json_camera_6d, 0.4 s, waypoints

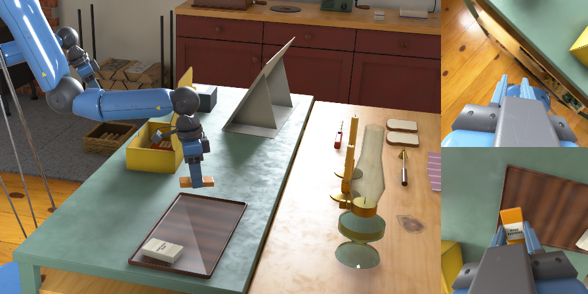R -64 86 1638, 12 90 41, 12 40 -91, 39. L -431 -189 2165, 38 79 48, 31 39 -87, 30. Base. Camera 819, 3 -92 -40
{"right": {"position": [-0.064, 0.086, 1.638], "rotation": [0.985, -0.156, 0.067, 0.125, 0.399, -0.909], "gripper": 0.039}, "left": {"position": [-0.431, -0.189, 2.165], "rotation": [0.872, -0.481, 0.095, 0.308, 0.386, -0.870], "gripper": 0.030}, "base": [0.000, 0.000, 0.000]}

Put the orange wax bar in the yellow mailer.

{"right": {"position": [-0.192, 0.041, 1.701], "rotation": [0.994, -0.092, -0.061, -0.020, 0.397, -0.918], "gripper": 0.000}, "left": {"position": [-0.431, -0.189, 2.165], "rotation": [0.871, -0.481, 0.095, 0.308, 0.386, -0.870], "gripper": 0.030}, "base": [0.000, 0.000, 0.000]}
